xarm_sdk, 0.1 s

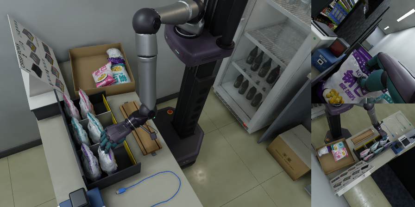R 598 351 989, 53 2 -85, 82 24 52, 2, tips 16 37 125, 21 55 125, 4 55 125, -13 50 122, -28 51 109. Base. Camera 683 838 1896, -32 -55 -77, -90 42 8
arm.set_servo_cartesian([598.1, 350.9, 988.7, 148.4, 6.2, 102.6])
arm.set_gripper_position(20)
arm.move_thumb(15.7, 37.4, 124.5)
arm.move_index(21.5, 54.6, 125.4)
arm.move_middle(3.6, 54.8, 124.6)
arm.move_ring(-12.5, 50.2, 121.7)
arm.move_little(-28.0, 51.3, 108.9)
base.move(0.0, 0.0, 0.0)

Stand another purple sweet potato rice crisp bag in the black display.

arm.set_servo_cartesian([599.3, 354.1, 971.0, 148.6, 7.8, 102.7])
arm.set_gripper_position(211)
arm.move_thumb(14.7, 23.7, 124.6)
arm.move_index(21.0, 69.3, 125.9)
arm.move_middle(3.6, 70.0, 125.7)
arm.move_ring(-12.6, 67.5, 121.8)
arm.move_little(-28.6, 71.1, 110.0)
base.move(0.0, -0.1, 0.0)
